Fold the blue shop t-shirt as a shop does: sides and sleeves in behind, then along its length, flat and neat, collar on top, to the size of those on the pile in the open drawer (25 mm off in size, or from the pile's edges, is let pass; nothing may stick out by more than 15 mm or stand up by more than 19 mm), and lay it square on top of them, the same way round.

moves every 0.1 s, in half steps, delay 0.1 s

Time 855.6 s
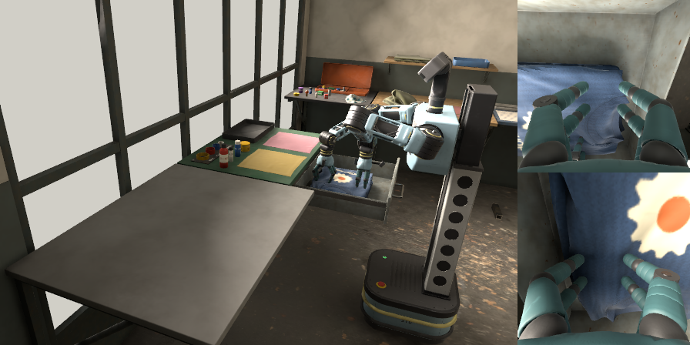C524 R589717724500600500593500463052t519466631i519534631m481534631r481467631e653638760 L629704686500600499463499407040t519528631i519472631m481472631r481529631e600609629

hold
hold
hold
Rm500500499
hold
hold
hold
Rm500500501
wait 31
R501494498 L501494498
R501490498 L499490497
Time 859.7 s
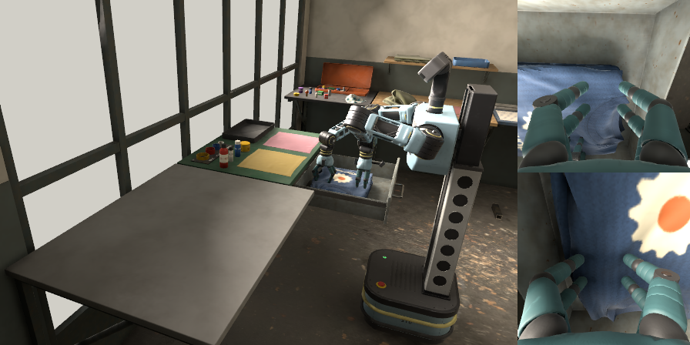C524 R589717724500600500593500463052t519466631i519534631m481535631r481467631e652638760 L629704686500600499463499407040t519528631i519472631m481472631r481529631e600609629

R501486498 L499486497
R501482498501502498500 L501484496
R501480498 L502482497
R501478498 L501480496t500503500i500497500m500497500r500502500
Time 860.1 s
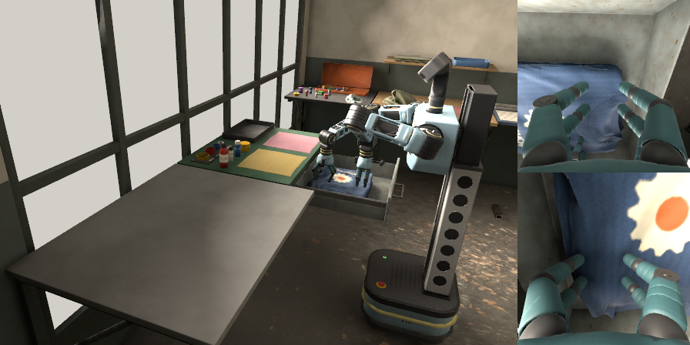C524 R589715724500600500593500462052t519466631i519534631m481535631r481466631e652637760 L629702686500600500463500407040t519528631i519472631m481472631r481529631e600607628

R502476497 L501478496
R503472499502500501500 L499478494502502501500t500505500i500495500m500495500r500505500
R504470498 L499476494
R506468499 L499476494t500505500i500495500m500495500r500506500e501484488
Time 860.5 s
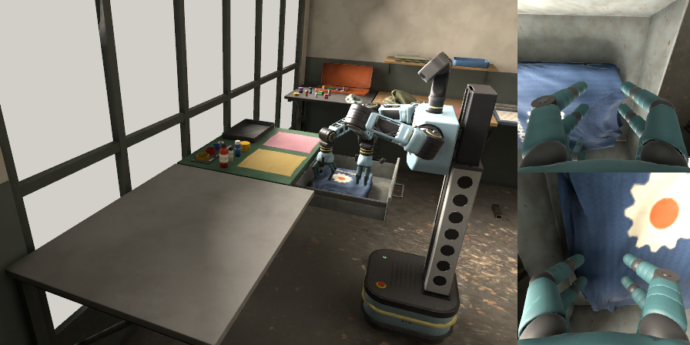C524 R589711724500600500593500462052t519466631i519534631m481535631r481466631e653635761 L629699686499600500462500407047t519532631i519468631m481468631r481531631e599606626

R508466498 L500474493501500498500i500496500m500496500e502482487
R511462498t500497500i500503500m500502500r500497500 L498474492t500505500i500494500m500494500r500505500
R514460497 L498472492r500504500
R517458497t500495500i500505500m500505500r500495500 L498472492t499505500i500494500m500494500r500505500
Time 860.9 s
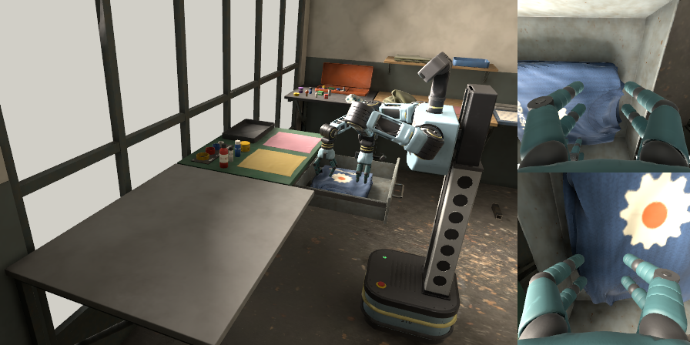C524 R590706724500600501593500462054t519465631i519535631m481535631r481465631e654633763 L628695685500600501462501407058t519537631i519463631m481463631r481537631e600603624

R519458496r500496500 L498470492r500504500
R519456496t500495500i500505500m500506500r500494500 L498472489t500505500i500495500m500495500r500506500
R518456498i500504500 L496472488t500504500i500496500m500496500
R517458500t500495500i500506500m500505500r500494500 L496472488t500506500i500494500m500494500r500506500
